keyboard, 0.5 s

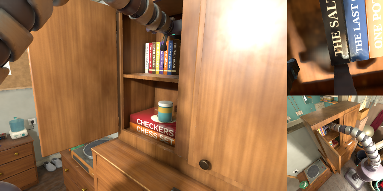R 223 -138 875, 64 13 76, -76 0 64, 98. Camera 389, 0 20 98, 100 -1 0

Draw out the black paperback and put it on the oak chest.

> a26 f1 s31 i1 x38
